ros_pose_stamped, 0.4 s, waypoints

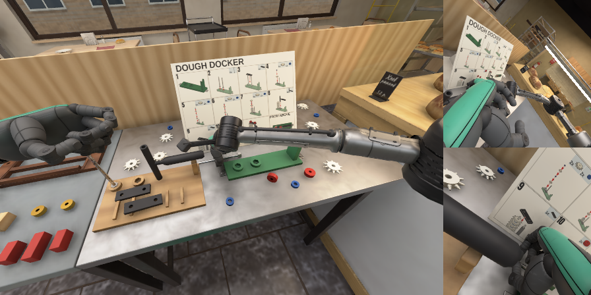R 572 95 -2, -1 1 -100, 94 35 0, 0, tips 18 36 105, 19 53 108, 7 44 69, -10 40 61, -21 40 55. L 349 206 279, -27 -96 -8, -96 26 7, 16, tips 17 -25 107, 17 -69 108, 6 -43 74, -10 -40 66, -21 -39 60. Base. Head 8 28. Camera 211 13 411, 71 12 -69, 13 -99 -4
right_pose: {position: {x: 0.5724, y: 0.0946, z: -0.0024}, orientation: {x: -0.568, y: -0.823, z: -0.003, w: 0.005}}
right_gripper: {position: 0.0000}
right_thumb: {thumb_x: 0.0177, thumb_y: 0.0360, thumb_z: 0.1055}
right_index: {index_x: 0.0189, index_y: 0.0530, index_z: 0.1079}
right_middle: {middle_x: 0.0067, middle_y: 0.0438, middle_z: 0.0686}
right_ring: {ring_x: -0.0097, ring_y: 0.0401, ring_z: 0.0607}
right_little: {little_x: -0.0207, little_y: 0.0397, little_z: 0.0545}
left_pose: {position: {x: 0.3489, y: 0.2059, z: 0.2788}, orientation: {x: 0.465, y: -0.569, z: 0.392, w: 0.554}}
left_gripper: {position: 0.0155}
left_thumb: {thumb_x: 0.0171, thumb_y: -0.0255, thumb_z: 0.1067}
left_index: {index_x: 0.0173, index_y: -0.0688, index_z: 0.1080}
left_middle: {middle_x: 0.0065, middle_y: -0.0432, middle_z: 0.0739}
left_ring: {ring_x: -0.0097, ring_y: -0.0399, ring_z: 0.0661}
left_little: {little_x: -0.0211, little_y: -0.0388, little_z: 0.0596}
base: {forward: 0.0000, left: 0.0000, turn_left: 0.000}
head: {pan: 0.140, tilt: 0.484}

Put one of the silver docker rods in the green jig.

right_pose: {position: {x: 0.5754, y: 0.0960, z: 0.0146}, orientation: {x: -0.568, y: -0.823, z: -0.003, w: 0.005}}
right_thumb: {thumb_x: 0.0179, thumb_y: 0.0415, thumb_z: 0.1028}
right_index: {index_x: 0.0194, index_y: 0.0475, index_z: 0.1043}
right_middle: {middle_x: 0.0067, middle_y: 0.0438, middle_z: 0.0646}
right_ring: {ring_x: -0.0097, ring_y: 0.0410, ring_z: 0.0568}
right_little: {little_x: -0.0210, little_y: 0.0404, little_z: 0.0519}
left_pose: {position: {x: 0.3488, y: 0.2059, z: 0.2790}, orientation: {x: 0.465, y: -0.569, z: 0.391, w: 0.554}}
left_gripper: {position: 0.0156}
left_thumb: {thumb_x: 0.0173, thumb_y: -0.0247, thumb_z: 0.1069}
left_index: {index_x: 0.0173, index_y: -0.0689, index_z: 0.1081}
left_middle: {middle_x: 0.0061, middle_y: -0.0437, middle_z: 0.0733}
left_ring: {ring_x: -0.0098, ring_y: -0.0400, ring_z: 0.0659}
left_little: {little_x: -0.0208, little_y: -0.0388, little_z: 0.0595}
